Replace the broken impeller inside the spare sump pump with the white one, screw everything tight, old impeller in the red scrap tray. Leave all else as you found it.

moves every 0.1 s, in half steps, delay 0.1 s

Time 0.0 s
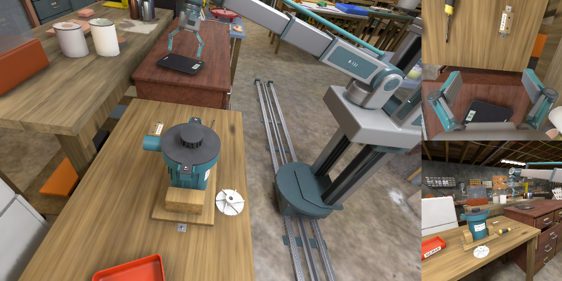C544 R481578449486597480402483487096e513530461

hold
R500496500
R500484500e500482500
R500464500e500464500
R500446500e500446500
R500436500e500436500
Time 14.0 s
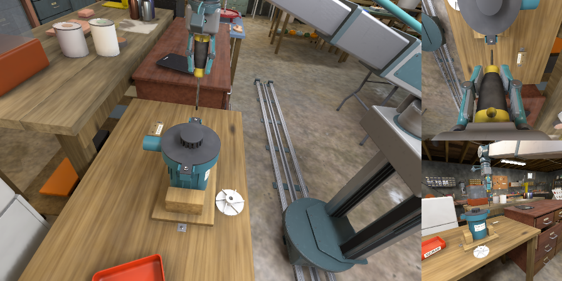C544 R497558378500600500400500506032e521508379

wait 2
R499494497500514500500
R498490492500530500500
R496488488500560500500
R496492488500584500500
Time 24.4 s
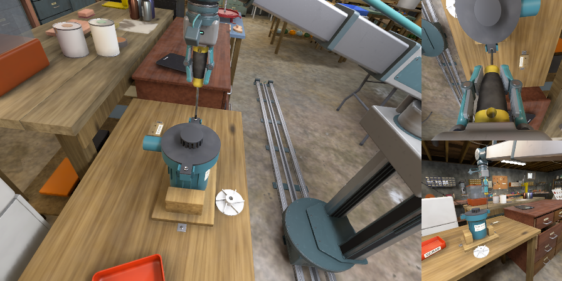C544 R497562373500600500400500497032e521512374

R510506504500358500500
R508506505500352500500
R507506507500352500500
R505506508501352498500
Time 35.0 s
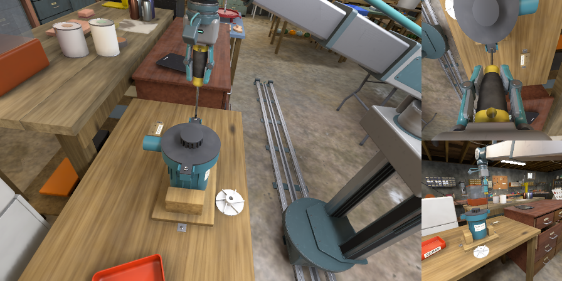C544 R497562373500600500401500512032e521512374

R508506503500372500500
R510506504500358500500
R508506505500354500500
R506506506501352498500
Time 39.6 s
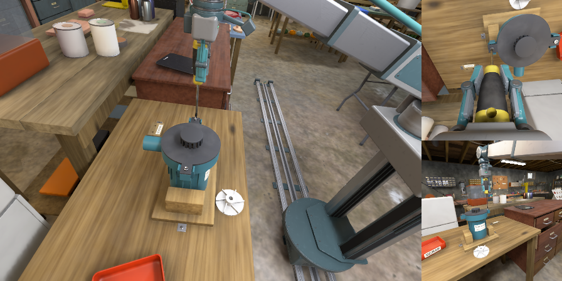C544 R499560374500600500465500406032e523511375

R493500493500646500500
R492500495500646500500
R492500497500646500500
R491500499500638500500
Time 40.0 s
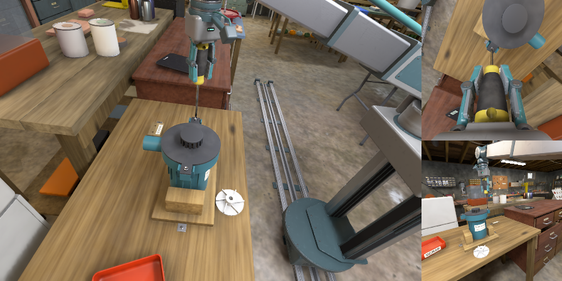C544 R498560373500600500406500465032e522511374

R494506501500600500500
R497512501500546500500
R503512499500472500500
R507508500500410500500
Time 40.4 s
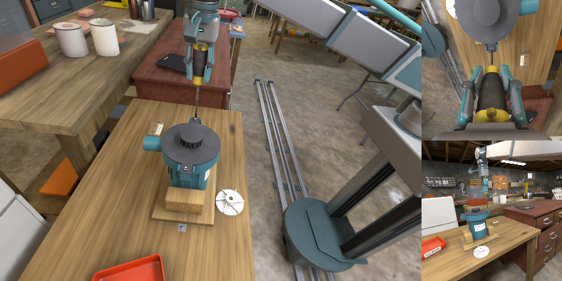C544 R497561373500600500401500515032e521512374

R509506501500372500500
R510506504500356500500
R507506504501352498500
R506506506501352498500
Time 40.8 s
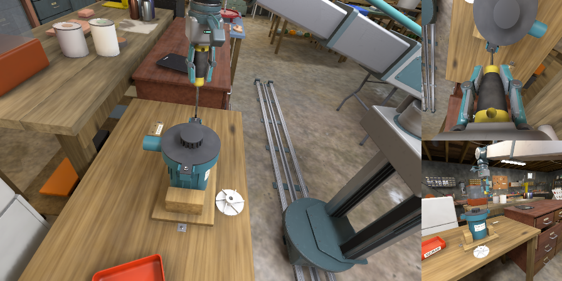C544 R498561373499600500415499448032e523512375

R505506508501352498500
R504506509501352498500
R502506508501352498500
R499504509501352498500
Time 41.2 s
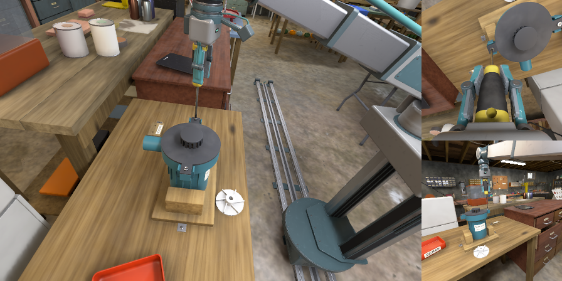C544 R499561375499600500483500401032e523512376

R497506508501352498500
R496506510501350498500
R496506510500350500500
R493506507501350498500
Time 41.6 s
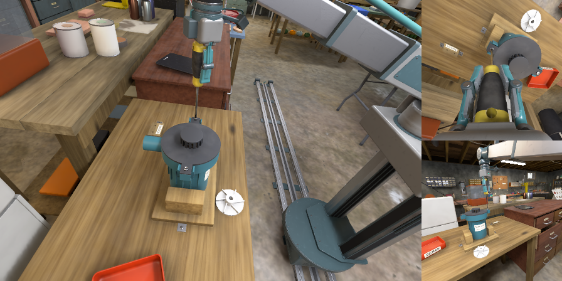C544 R499561376500600500563500423032e523512377

R491506506501352498500
R489506502501352498500
R491506504500352500500
R490506501500352500500
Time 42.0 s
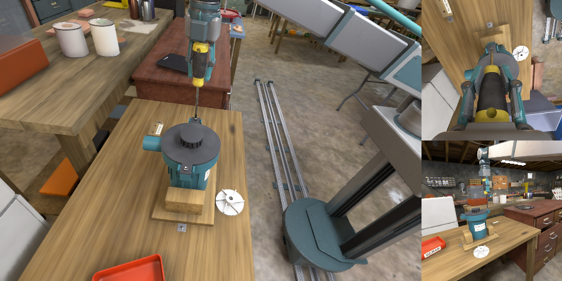C544 R497561377500600500600500497032e521511378

R491506499500352500500
R494506494502352501500
R495506492502352501500
R498506492502358501500
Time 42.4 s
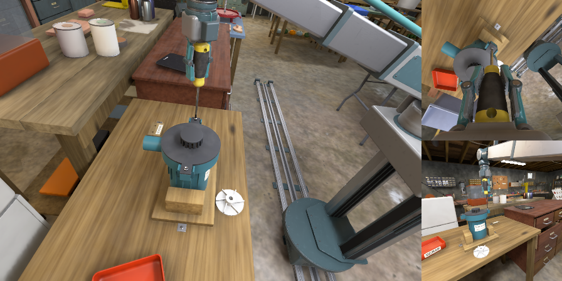C544 R496561376500600500568500574032e520511377

R498506496500398500500
hold
hold
R498506499501494498500
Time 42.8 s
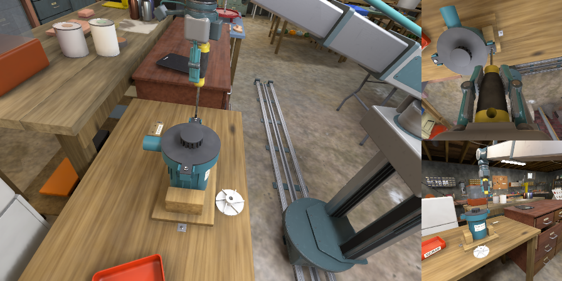C544 R496561375500600500520500598032e520511376

hold
hold
R500498500
R501492503500506500500
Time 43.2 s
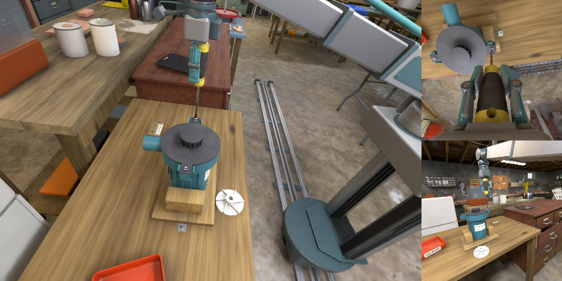C544 R496561375500600500519500598032e519511376

R501490506500548500500
R503492507500596500500
R505496508500634500500
R506498506500648500500
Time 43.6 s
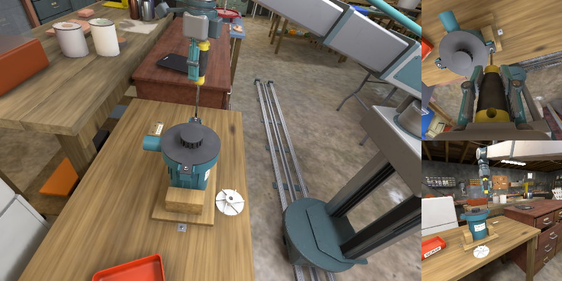C544 R496560376500600500550500587032e520510377

R508498505500652500500
R510498504500654500500
R511500502500654500500
R510500499500654500500
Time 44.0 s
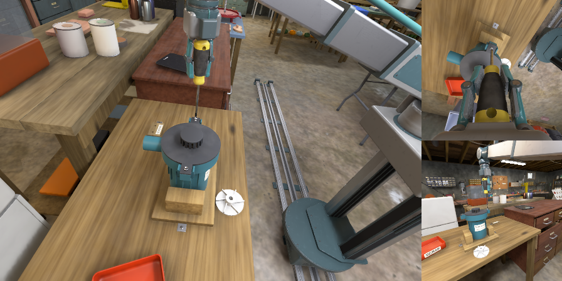C544 R497560377500600500599500516032e521510377

R507500497501652498500
R506500494501652498500
R507500493500652500500
R507500493500654500500
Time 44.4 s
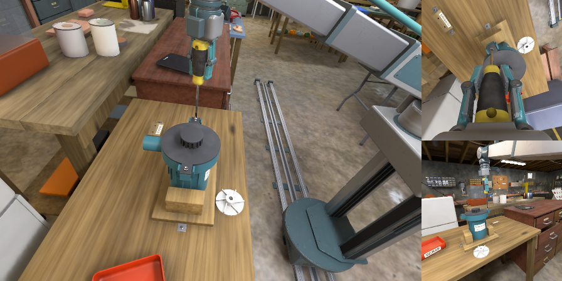C544 R498560376500600500574500433032e522510377

R505498492500654500500
R501500491500646500500
R500506493500604500500
R499514497500548500500
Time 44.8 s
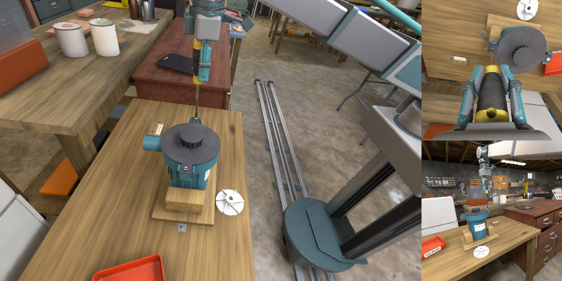C544 R499560375500600500506500400032e523510376

R501512503500468500500
R501508506500406500500
R499506509500366500500
R498506511500350500500
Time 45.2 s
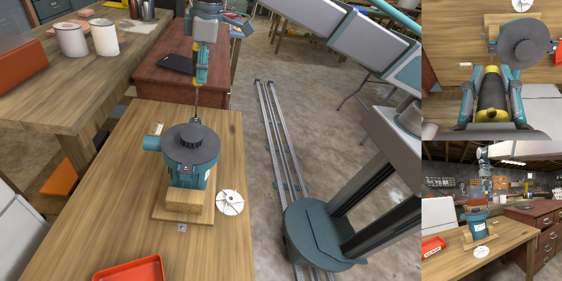C544 R499561375500600500514500401032e523512376

R495506508501346498500
R491506506501344498500
R490506505501344498500
R491506506500344500500
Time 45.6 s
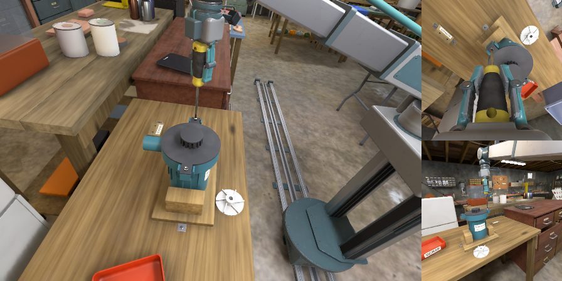C544 R498561376500600500579500439032e522511377

R492506502500344500500
R491506499500344500500
R492506497502344501500
R490506496500344500500
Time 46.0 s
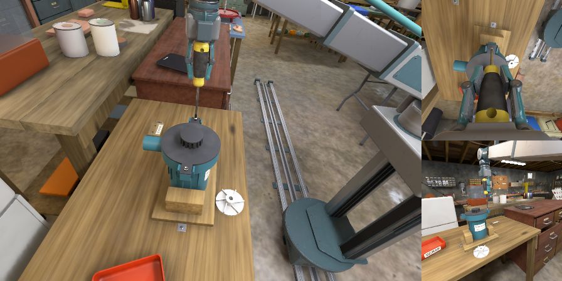C544 R497561377500600500594500535032e521511377

R494506494500346500500
R494506494500354500500
R496506495500394500500
hold
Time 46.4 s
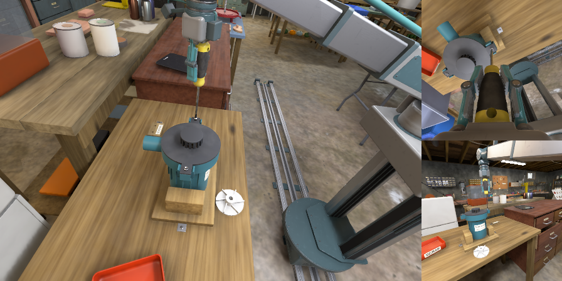C544 R496561376500600500534500594032e520511377

R500506500
hold
hold
R500498500
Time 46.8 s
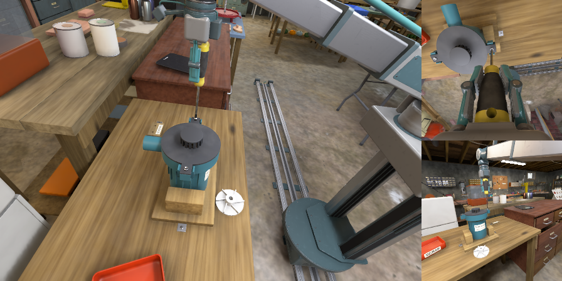C544 R496561375500600499519501598032e520511377

R498492499501506498500
R501490503501548498500
R501492506501596498500
R506496509500634500500
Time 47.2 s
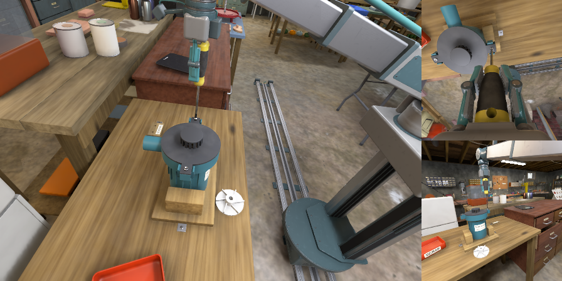C544 R496560375500600500533500594032e519510377

R506498509500648500500
R507498507500652500500
R510498504500652500500
R509500501501652498500
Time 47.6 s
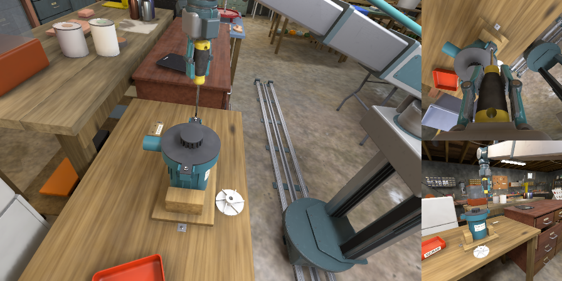C544 R496560377500600500588500548032e520510378

R508500498501654498500
R508500498501654498500
R509500496500654500500
R508500495500652500500
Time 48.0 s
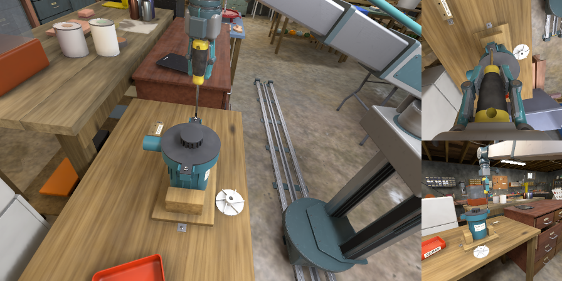C544 R498560377500600500587500451032e522510377

R505500492500652500500
R504500490500654500500
R504500490500646500500
R502506494500604500500
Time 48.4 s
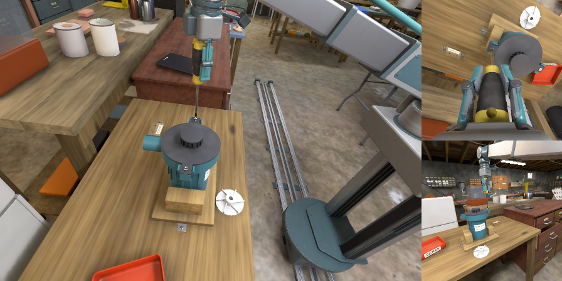C544 R499560376500600500527500404032e523510376

R500512496500548500500
R499512502500470500500
R500508504501406498500
R497506508501366498500
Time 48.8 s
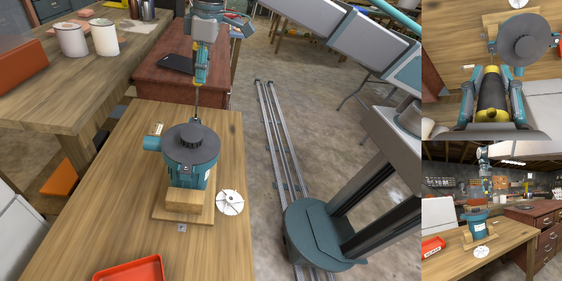C544 R499561375499600500495500400032e523511376

R495506508501350498500
R496506510500346500500
R495506508500344500500
R493506507500344500500
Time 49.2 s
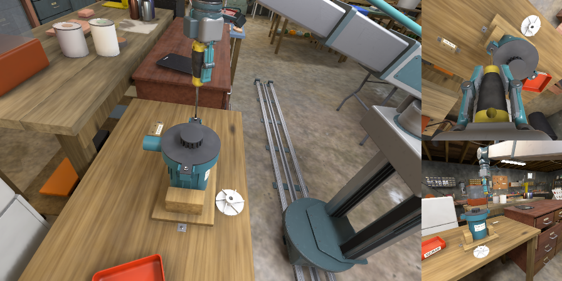C544 R499561376500600500564500423032e523511377

R489506502501344498500
R487506501501344498500
R490506501500344500500
R492506497500344500500
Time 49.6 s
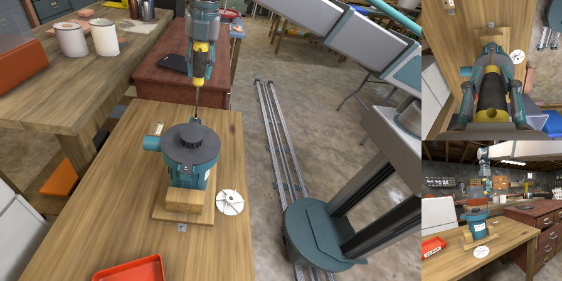C544 R497561377500600500600500502032e521511378

R492506495500344500500
R494504491502344501500
R494504494500354500500
R496504495500396500500
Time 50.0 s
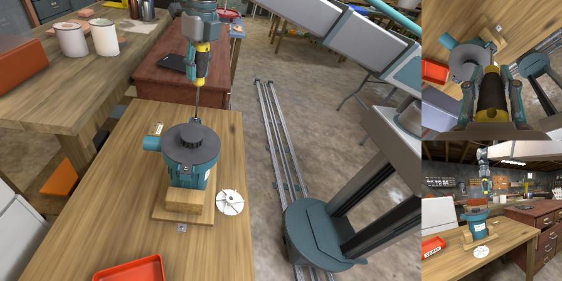C544 R496561376500600500551500586032e520511376

R499504497500442500500
hold
hold
hold
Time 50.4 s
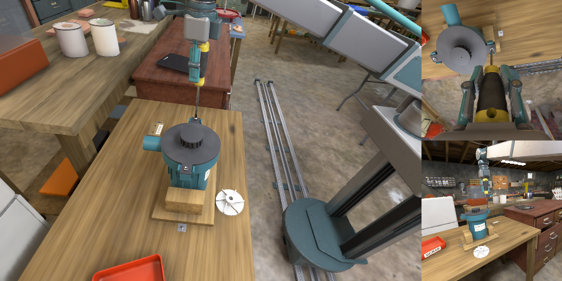C544 R496561375500600500519500598032e520511376

hold
R500488500500500500500
R501470498500508500500
R499456490500540500500
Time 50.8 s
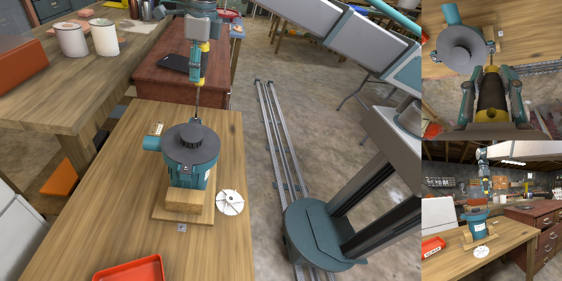C544 R496559375500600500520500598032e520510376

R499452480500576500500
R498462470500608500500
R498474466500622500500
R499484461500630500500
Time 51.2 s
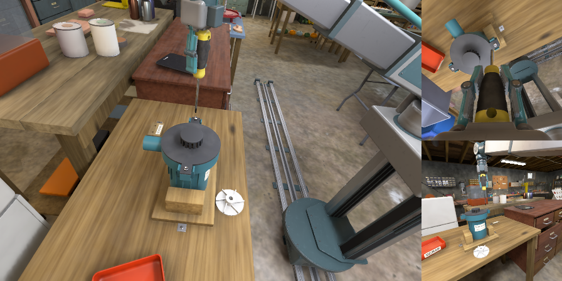C544 R495553372500600500559500581032e519505374

R498490463498634499500
R497494460498634499500
R497496460498634499500
R499498457500634500500
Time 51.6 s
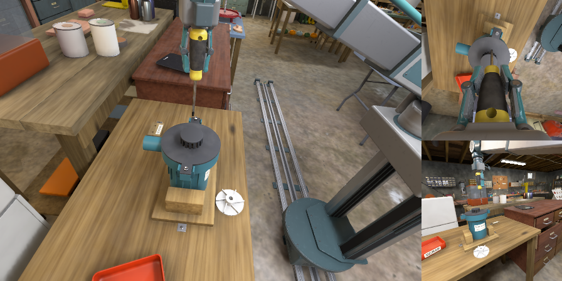C544 R495551364500600500600500506032e519503367

R499498457500634500500
R497500456500634500500
R497500456500634500500
R497500456500634500500
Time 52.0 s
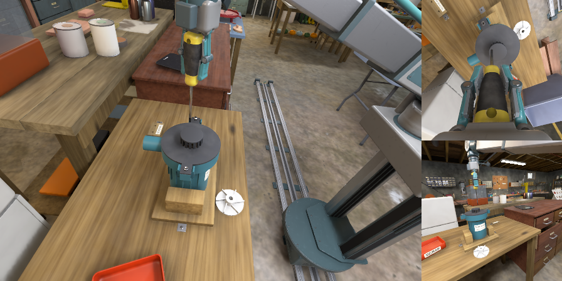C544 R495551357500600500575500434032e518502360

R498498458498634499500
R496498457498634499500
R497500460498634499500
R496500457500634500500
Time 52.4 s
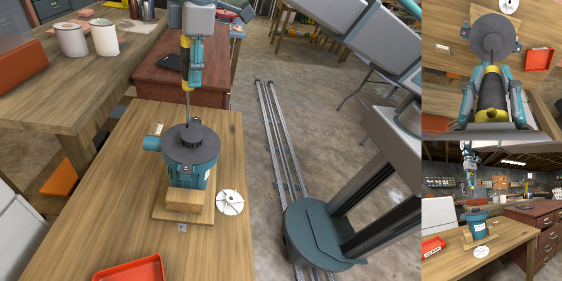C544 R494551350500600500506500400032e517502354

R499500457500634500500
R497498456500634500500
R499500457500634500500
R497500456500634500500
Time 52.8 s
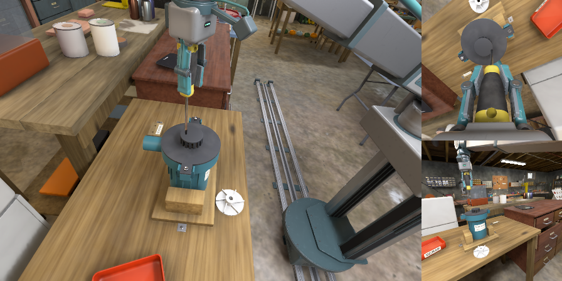C544 R494551342500600500434500425032e517502347

R497500456500634500500
R496500457500634500500
R497502460500634500500
R497506460500634500500
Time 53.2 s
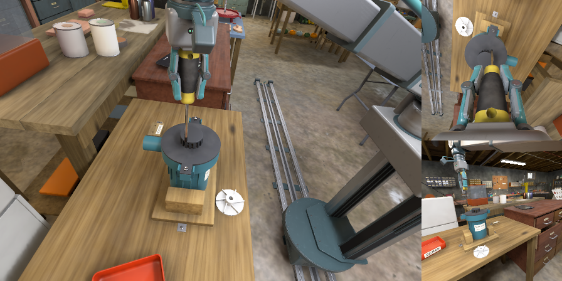C544 R493551336500600500401500484032e516502342

R499510461500634500500
R498516463500632500500
R497520467500626500500
R497518475500604500500
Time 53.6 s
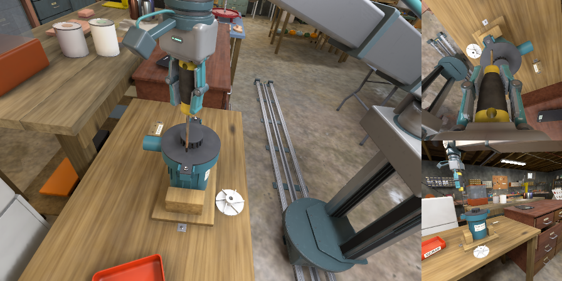C544 R493554329500600500424500565032e516504335

R499514483500578500500
R501508491500546500500
hold
hold
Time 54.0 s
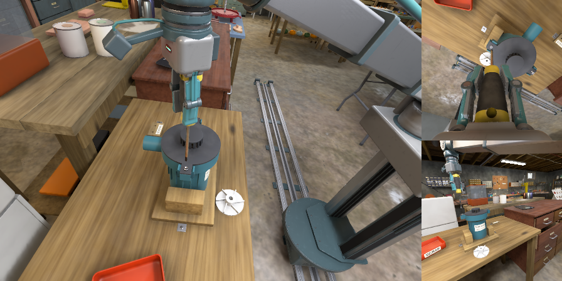C544 R493556326500600500451500587032e515506333

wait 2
R500500500
R500506500
R500510500
R501514498
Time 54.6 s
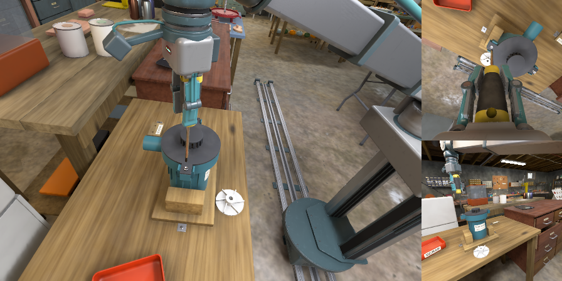C544 R493557326500600500451500587032e515507333

R501514498
R501514498
R500514500
R500514500
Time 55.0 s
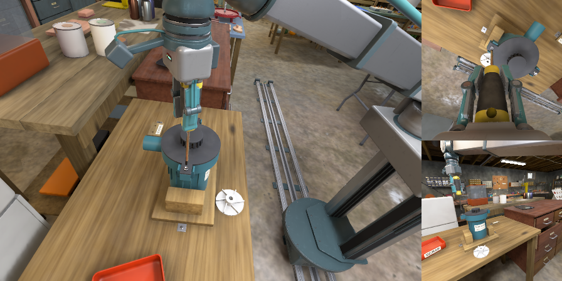C544 R493559326500600500451500587032e516509333

R500514500
R500514500
R500514500
R500514500
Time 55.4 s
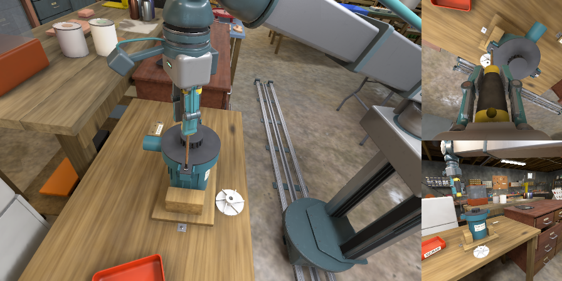C544 R493561326500600500451500587032e516511333

R500514500
R500500500
hold
hold
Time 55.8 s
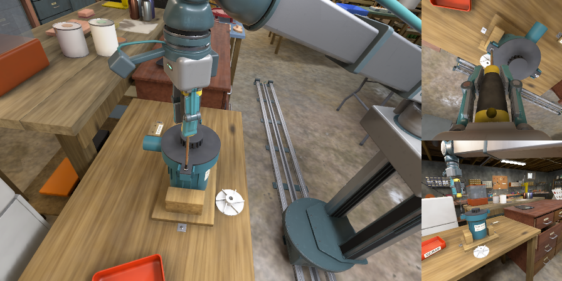C544 R493562326500600500451500587032e516512333

hold
hold
hold
R502502497500450500500
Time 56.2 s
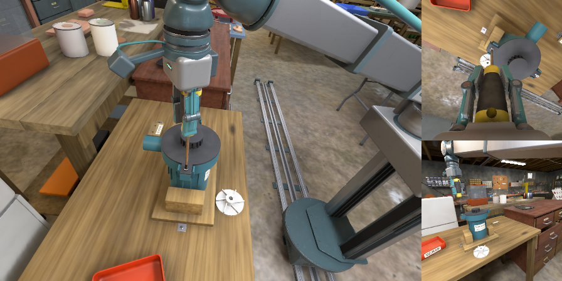C544 R493562326500600500451500587032e516512333

R505506496500400500500
R508506495500362500500
R509506496500350500500
R508506498500348500500
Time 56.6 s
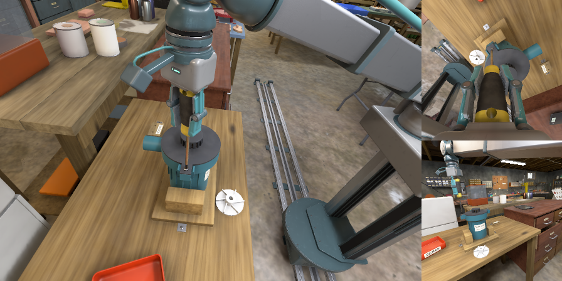C544 R494562325500600500413500549032e517512332

R508506498501346498500
R507506500501346498500
R506504502501346498500
R508504505500346500500
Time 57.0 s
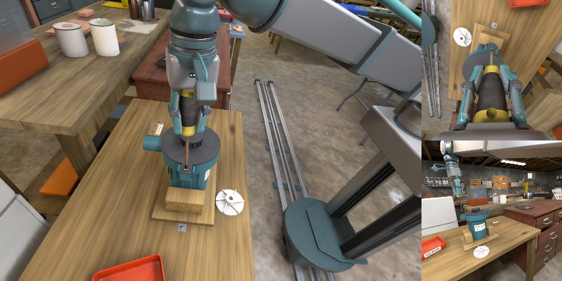C544 R495562325500600500407500463032e518512332

R507504507500348500500
R505504508500348500500
R504504509500348500500
R499504509501346498500
